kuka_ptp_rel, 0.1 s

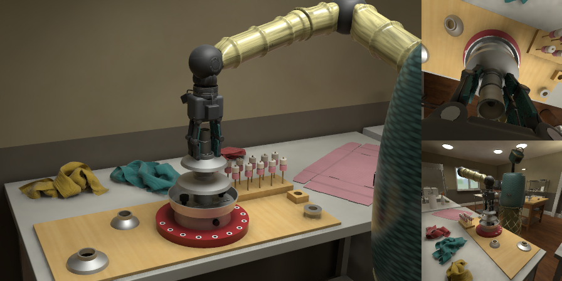R joints 111 38 68 111 104 76 -82, 676 -86 230, -2 1 -100, -49 -87 0, 47. Torso joints 775. Base. Camera -53 1019 715, 51 -79 -33, -84 -55 3

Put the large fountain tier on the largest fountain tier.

PTP_REL {A1 -0.30, A2 -0.02, A3 -0.28, A4 0.05, A5 -0.38, A6 -0.38, A7 0.08}
GRIP(41.0)
